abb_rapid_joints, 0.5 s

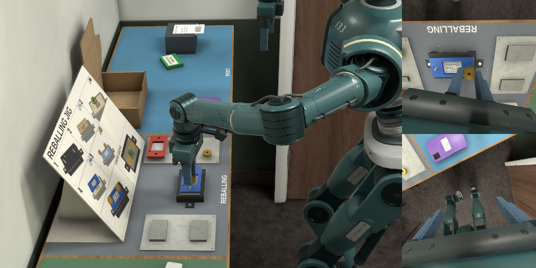R joints 107 40 -82 123 -69 98 -95, 332 -118 1105, 0 0 -100, 0 -100 0, 110. L joints 104 61 -118 98 -85 73 31, 462 343 924, 0 0 -100, 6 100 0, 25. Torso joints 412. Base. Camera 105 1566 1929, 21 -80 -57, -97 -23 -4
T_ROB_R: MoveAbsJ [106.9,39.7,-82.3,122.6,-68.9,98.2,-94.6], vmax, fine, tool0;
T_ROB_R: g_MoveTo 110.0;
T_ROB_L: MoveAbsJ [103.6,60.7,-118.1,97.7,-85.1,73.2,31.2], vmax, fine, tool0;
T_ROB_L: g_MoveTo 25.3;
Set_torso [412.4];
Set_base [0.0,0.0,0.0];

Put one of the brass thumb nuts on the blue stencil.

T_ROB_L: MoveAbsJ [101.3,59.8,-118.4,96.6,-86.0,71.0,31.1], vmax, fine, tool0;
T_ROB_L: g_MoveTo 13.8;
Set_base [-0.1,-0.3,0.0];
